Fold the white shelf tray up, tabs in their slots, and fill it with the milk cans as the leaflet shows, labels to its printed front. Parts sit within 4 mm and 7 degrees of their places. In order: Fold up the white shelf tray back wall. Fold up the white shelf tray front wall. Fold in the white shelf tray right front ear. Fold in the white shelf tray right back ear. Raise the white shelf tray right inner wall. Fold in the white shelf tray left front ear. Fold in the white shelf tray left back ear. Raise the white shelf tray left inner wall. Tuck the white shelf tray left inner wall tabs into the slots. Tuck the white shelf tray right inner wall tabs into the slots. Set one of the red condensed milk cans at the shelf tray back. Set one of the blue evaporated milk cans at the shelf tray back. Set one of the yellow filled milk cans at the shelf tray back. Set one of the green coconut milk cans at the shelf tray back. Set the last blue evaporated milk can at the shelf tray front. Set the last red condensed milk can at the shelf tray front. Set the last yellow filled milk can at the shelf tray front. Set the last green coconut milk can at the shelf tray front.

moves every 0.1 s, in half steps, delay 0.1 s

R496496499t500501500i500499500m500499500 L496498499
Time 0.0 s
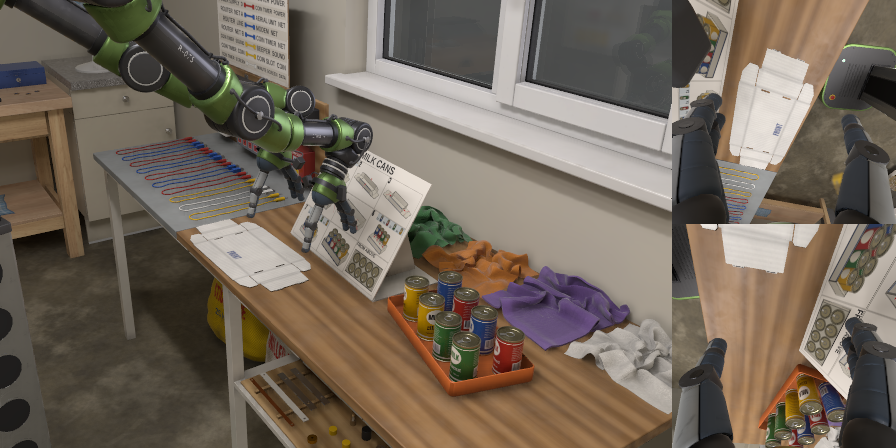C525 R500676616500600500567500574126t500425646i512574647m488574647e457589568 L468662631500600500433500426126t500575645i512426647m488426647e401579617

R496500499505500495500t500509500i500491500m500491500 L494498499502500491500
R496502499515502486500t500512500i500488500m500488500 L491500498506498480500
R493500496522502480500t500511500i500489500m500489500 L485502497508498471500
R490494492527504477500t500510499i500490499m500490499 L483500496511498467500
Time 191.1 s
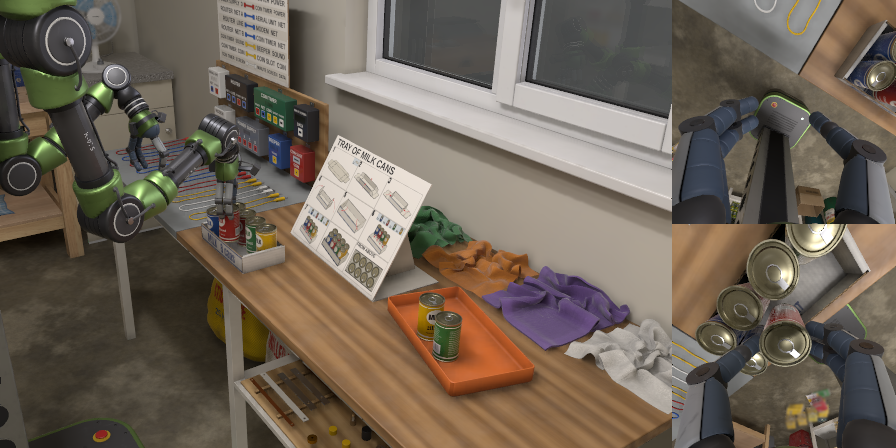C525 R435682667500600500490500400046t500468645i512531647m488532646e388648579 L380664695507600505585497447056t500537645i512464647m488464647e310651647

R487516513
R492524510
R497532507
R499532502
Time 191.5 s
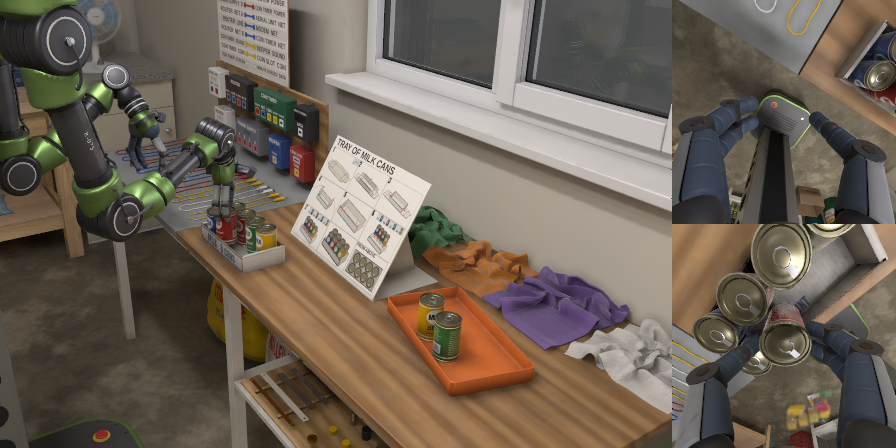C525 R433685670500600500490500400046t500468645i512531647m488532646e388648580 L380664695507600505585497447056t500537645i512464647m488464647e310651647

R498526500
R498516499
hold
hold
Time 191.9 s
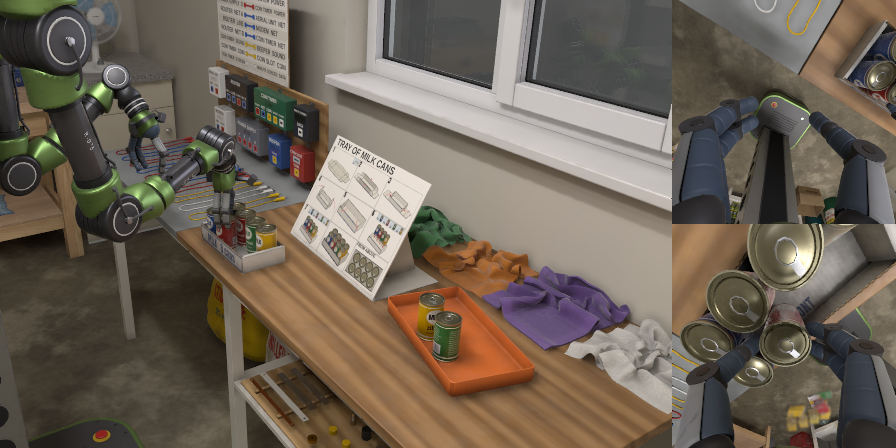C525 R433690670500600500490500400046t500468645i512531647m488532646e387648579 L380664695507600505585497447056t500537645i512464647m488464647e310651647

hold
R500500498t500508499i500493499m500492499
Rt500501500i500499500m500499500
Rt500499500i500502500m500502500
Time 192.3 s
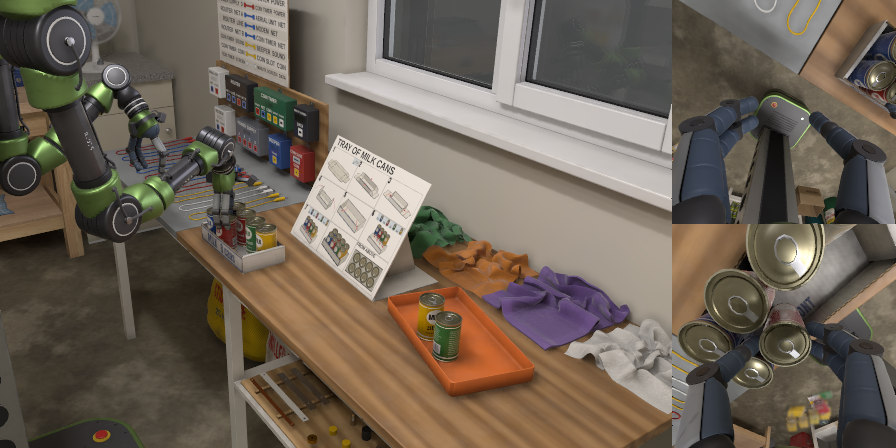C525 R433690670500600500490500400047t500467645i512532647m488532646e387648579 L380664695507600505585497447056t500537645i512464647m488464647e310651647

Rt500498500i500503500m500503500
Rt500497500i500504500m500503500
hold
R500498498i500502500m500501500
hold
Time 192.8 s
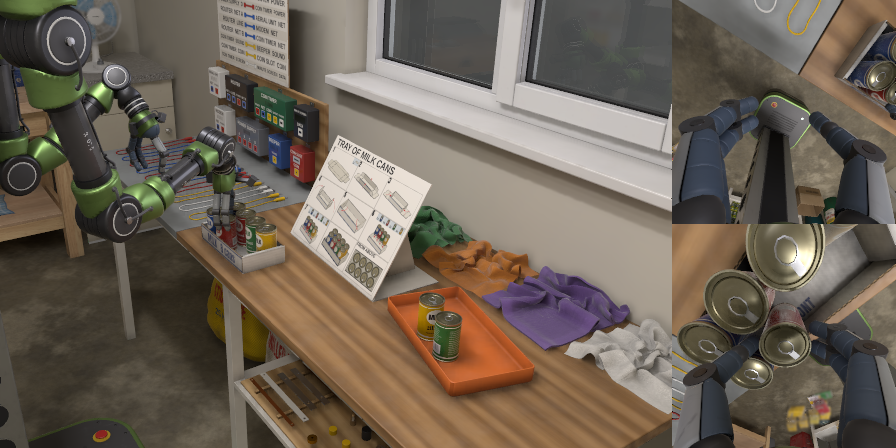C525 R433690670500600500490500400054t500464645i512536647m488535646e387648579 L380664695507600505585497447056t500537645i512464647m488464647e310651647

R500486498t500499500i500501500m500501500
R500464498
R501440485500498498500t500499500
R503422462501494498500
R509424424501486498500
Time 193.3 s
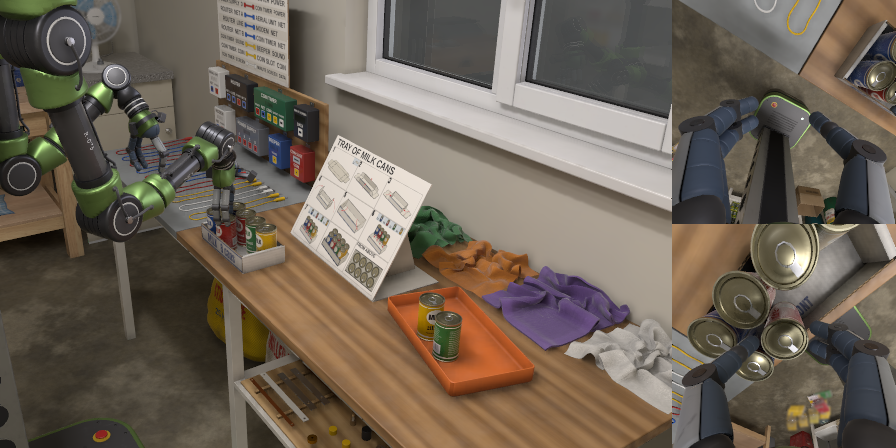C525 R433684669500600500491500400055t500463645i512536647m488536646e387648579 L380664695507600505585497447056t500537645i512464647m488464647e310651647

R514436386501478498500
R517450356501474496500
R520458341503474495500
R519460335503476495500
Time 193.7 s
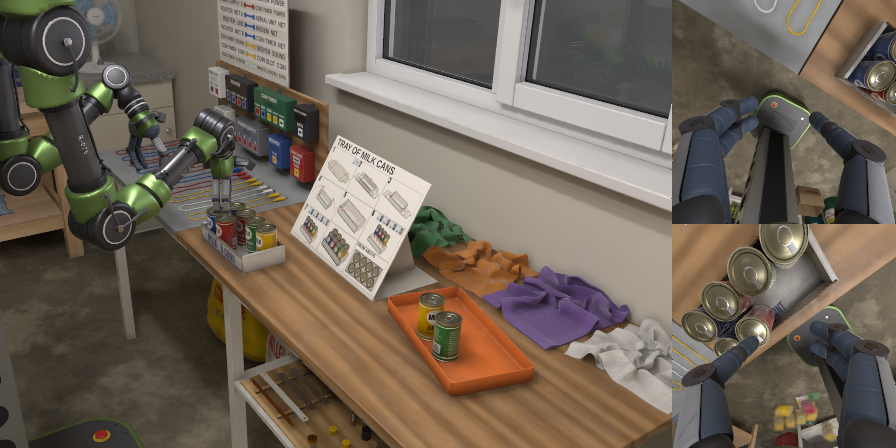C525 R435674651502600502503502400056t500463645i512536647m488536646e383650568 L380664695507600504585497447056t500537645i512464647m488464647e310651647

R519462335501478496500
R518464342501480496500
R517466352501484496500
R515470373501488496500
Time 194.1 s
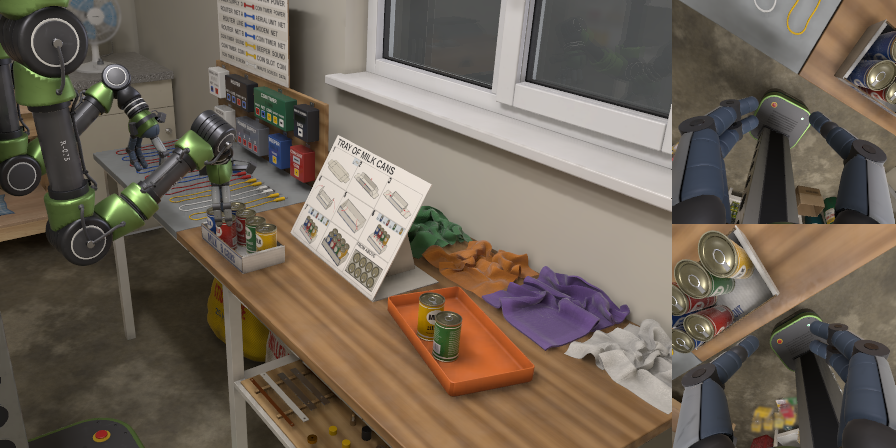C525 R439667624505600504515504401056t500463645i512536647m488536646e375651559 L380664695507600505585497447056t500537645i512464647m488464647e310651647

R513476396
R507484426
R504492458
hold
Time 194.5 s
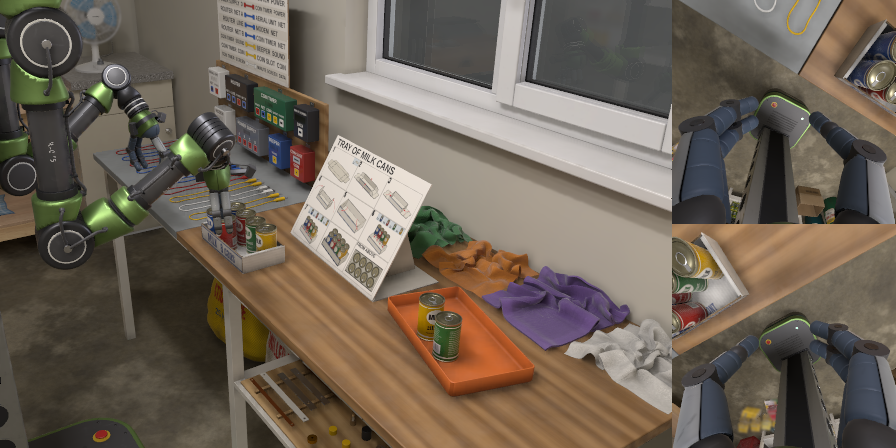C525 R441664608506600505519504402056t500463645i512536647m488536646e371651558 L380664695507600505585497447056t500537645i512464647m488464647e310651647

hold
R500498498500500498500
hold
hold
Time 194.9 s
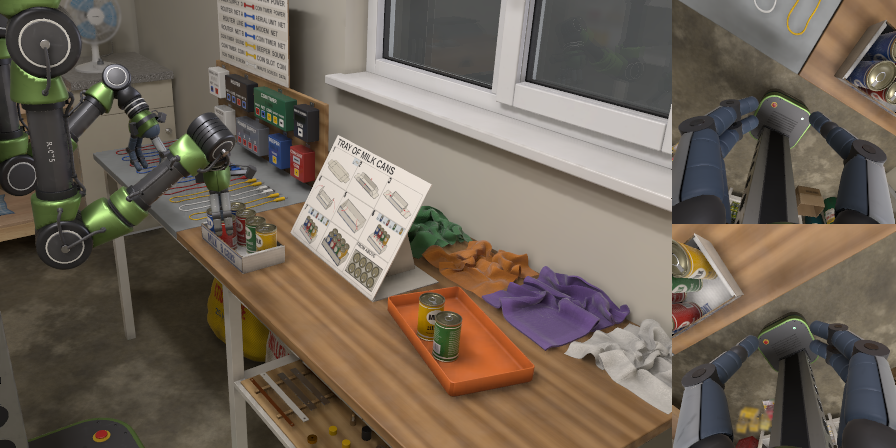C525 R441663607507600505519504402056t500463645i512536647m488536646e371651558 L380664695507600505585497447056t500537645i512464647m488464647e310651647

hold
B501496500
B502490500
B503483500
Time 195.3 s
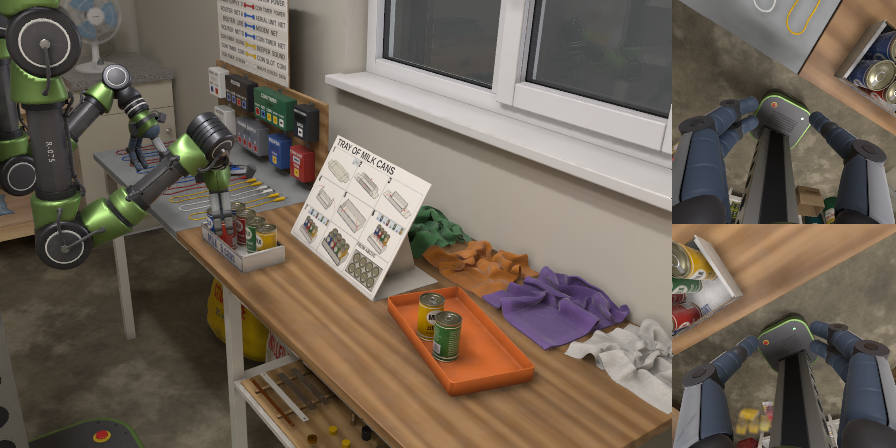C525 R442663606507600505519503402056t500463645i512536647m488536646e373651556 L381664694507600504585496447056t500537645i512464647m488464647e311651646

B503476500
B504469499
B506463499
R499500496 B507458499
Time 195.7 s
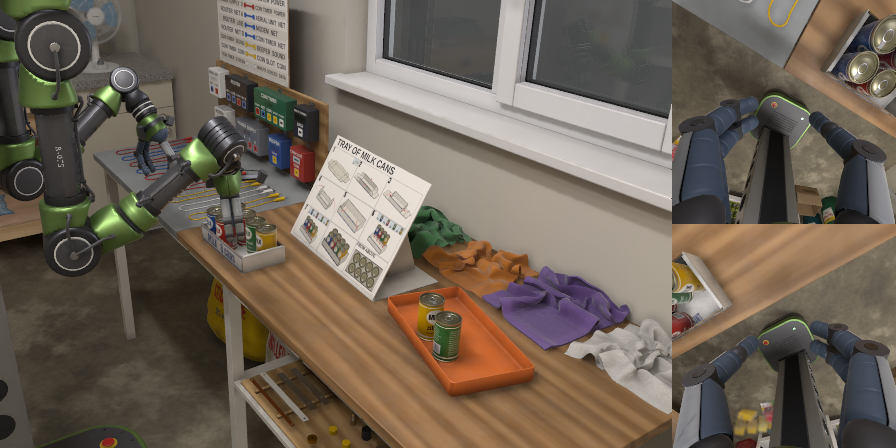C525 R451663596507600505519503402056t500463645i512536647m488536646e381651547 L390664684507600505585497447056t500537645i512464647m488464647e320651636

B508452499
B508447499
B509443499
B510440499
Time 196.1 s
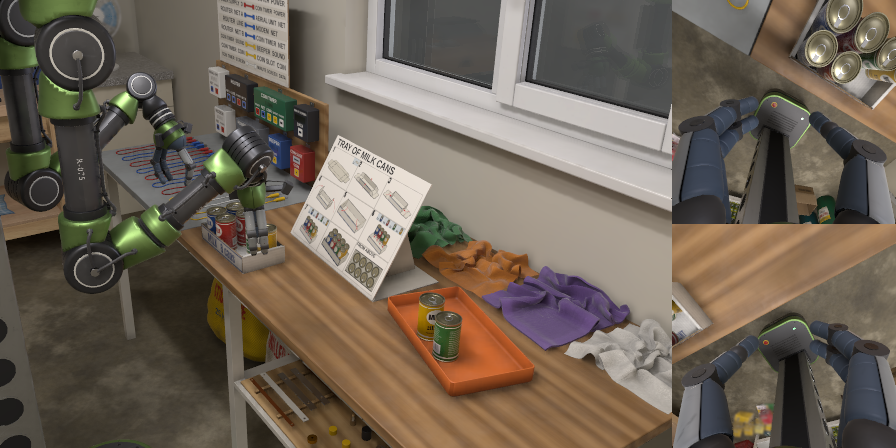C525 R467663579507600505519503402056t500463645i512536647m488536646e397651530 L406664668507600504585497447056t500537645i512464647m488464647e336651620

B511436499
B510433499
B510432499
B511431499
